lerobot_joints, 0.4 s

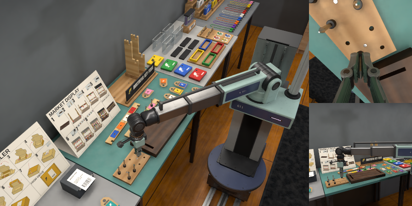R joints 35 89 160 146 0 -89 -5, 678 -438 876, 0 1 -100, -50 -86 0, 6. Torso joints 626. Base. Camera 1497 107 2148, -64 -35 -68, -48 87 0
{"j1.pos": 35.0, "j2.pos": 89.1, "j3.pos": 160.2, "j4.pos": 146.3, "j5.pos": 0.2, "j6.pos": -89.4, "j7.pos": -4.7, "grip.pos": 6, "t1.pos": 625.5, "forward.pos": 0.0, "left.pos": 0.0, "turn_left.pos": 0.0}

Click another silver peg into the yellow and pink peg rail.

{"j1.pos": 44.1, "j2.pos": 90.3, "j3.pos": 146.9, "j4.pos": 133.3, "j5.pos": 0.2, "j6.pos": -90.6, "j7.pos": -13.9, "grip.pos": 0, "t1.pos": 625.5, "forward.pos": -0.1, "left.pos": 0.0, "turn_left.pos": 0.0}
